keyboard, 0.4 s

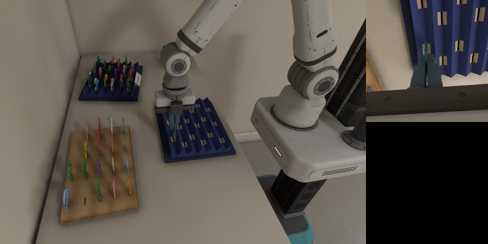R 0 498 558, 1 100 1, 98 -1 20, 2. Base. Camera 590, 4 65 76, 100 -6 0

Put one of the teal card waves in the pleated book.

> f19 x2
